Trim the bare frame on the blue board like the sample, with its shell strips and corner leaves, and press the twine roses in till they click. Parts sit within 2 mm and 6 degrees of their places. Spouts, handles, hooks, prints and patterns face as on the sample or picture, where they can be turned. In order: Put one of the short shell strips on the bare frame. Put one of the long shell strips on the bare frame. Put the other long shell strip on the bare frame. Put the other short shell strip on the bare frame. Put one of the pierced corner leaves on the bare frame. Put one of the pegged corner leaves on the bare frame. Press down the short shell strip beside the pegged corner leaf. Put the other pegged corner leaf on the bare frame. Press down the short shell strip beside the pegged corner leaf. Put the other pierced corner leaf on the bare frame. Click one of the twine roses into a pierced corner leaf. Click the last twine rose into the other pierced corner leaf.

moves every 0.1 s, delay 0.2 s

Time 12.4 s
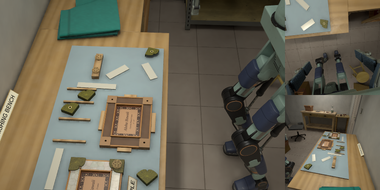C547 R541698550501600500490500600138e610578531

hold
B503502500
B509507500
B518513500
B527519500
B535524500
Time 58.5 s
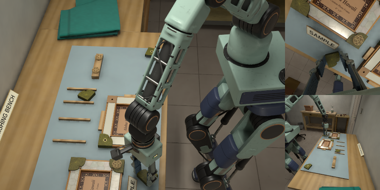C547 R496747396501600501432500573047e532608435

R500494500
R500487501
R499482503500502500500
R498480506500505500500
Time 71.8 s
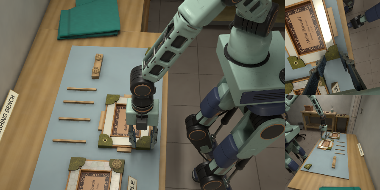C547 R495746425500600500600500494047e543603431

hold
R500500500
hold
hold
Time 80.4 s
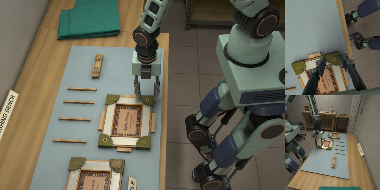C547 R499746477501600500600499494047e530595462

R499500500500500500510
hold
R500500500
hold
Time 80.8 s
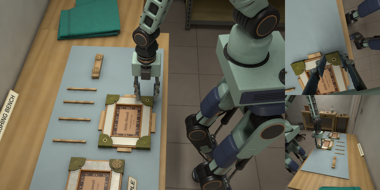C547 R498746477501600500600499493050e529595463

R500499500
R500494500
R499489501
R495485506499498500500
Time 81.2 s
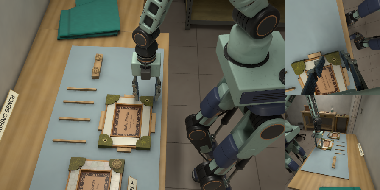C547 R498746477501600500600499494057e529595463

R488484513500495500486
R479489523500492500500
R471495531500489500500
R467499537500488500500
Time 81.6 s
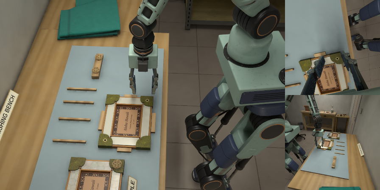C547 R495739481501600500600499499056e533592464

R466500538500487500500
R466500538500486500500
R466500538500487501500
R465500538500487501500
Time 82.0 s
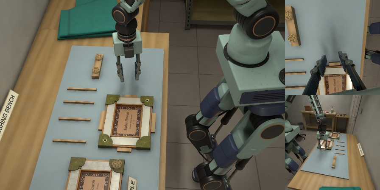C547 R480739497501600499598499518043e525596472

R465499538501487501500
R465499538501487501500
R466500537500487501500
R467500536500488501500
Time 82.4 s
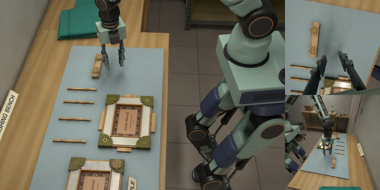C547 R464738516501600500592499540043e515605484

R470500533500489501500
R478499524500491501500
R487500515500494500500
R493500506
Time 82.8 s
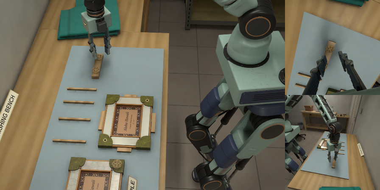C547 R451738531501600499584500555043e508613494

R498500502501500501500
hold
hold
R499506500
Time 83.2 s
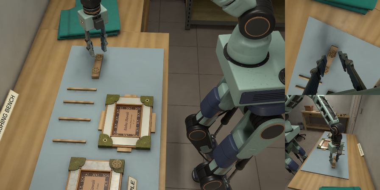C547 R450738532501600500582499557043e508615495

R499511500500501500500
R500513500
R500512500
R500510500
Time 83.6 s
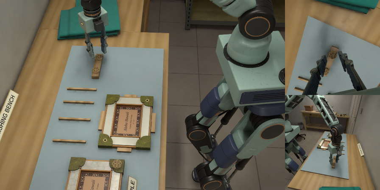C547 R449741532501600500583499556043e507616495

R500506500e497504497
R500503500
hold
hold
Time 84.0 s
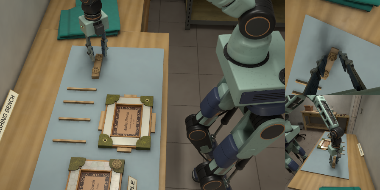C547 R450745532501600500583499556043e505618495

R500500500500501500476
hold
hold
hold
hold
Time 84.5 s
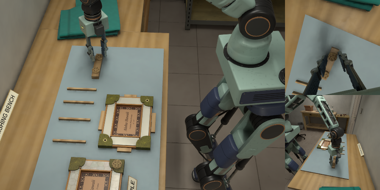C547 R449745532501600500583500555037e505619495

hold
R500499500
R500494500
R501488499
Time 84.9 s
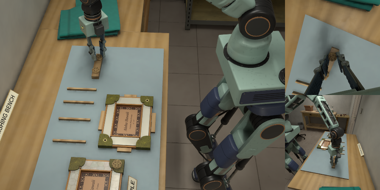C547 R449745532501600500583500555028e505619495

R503483497
R506481494500502500500
R514485484500505500500
R522492474500509500500
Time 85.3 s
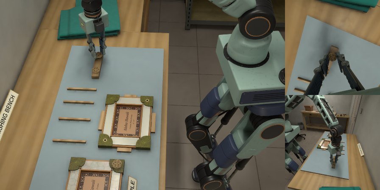C547 R450740532500600500583500555028e507616494

R529497466500511500500
R533500463500512499500
R535500461500513499500
R535500461500513499500
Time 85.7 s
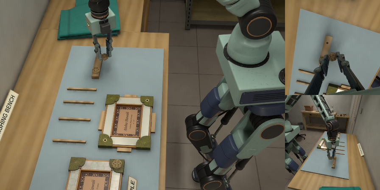C547 R461736519500600500590500543028e515604484

R534500461500513499500
R534500461500513499500
R535500461500513499500
R534500461499512500500
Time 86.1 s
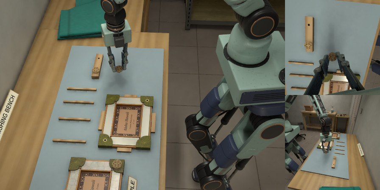C547 R474736504500600500597500526028e522598476

R534500461499513500500
R534500462500513499500
R529503468500510499500
R522506475500508499500
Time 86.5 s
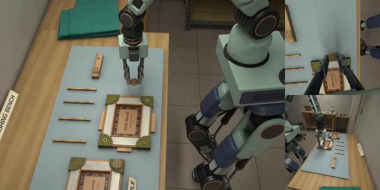C547 R489736486500600500600500506028e532592467

R513506485499505499500
R505505494499502500500
R501504498
hold
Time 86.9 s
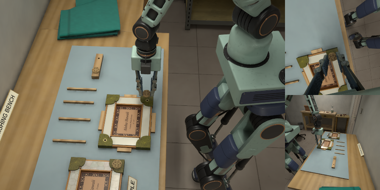C547 R499738475500600501600500494028e537591460

R500500500
hold
hold
hold
R500503500
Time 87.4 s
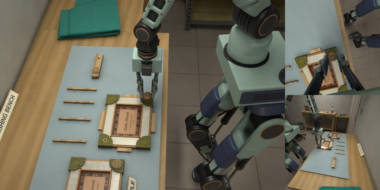C547 R499739474500600500600500493028e537591461

R500507500
R499508500
R500507500
R500507500
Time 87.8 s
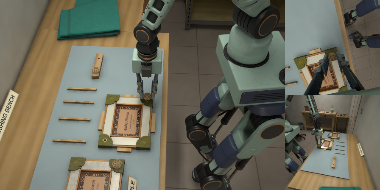C547 R499741474500600500600500493028e534592461

R500509500
R500509500
R500509500
R500507500
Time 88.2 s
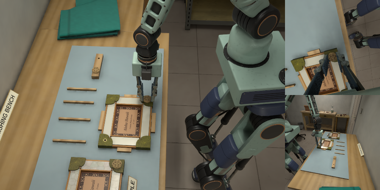C547 R499745474500600500600500493028e532594461

hold
hold
R500503500
R500500500501500499510
hold
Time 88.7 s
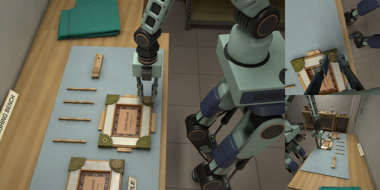C547 R499745474500600500600500493028e531594462

R500500500500500500500
hold
hold
hold
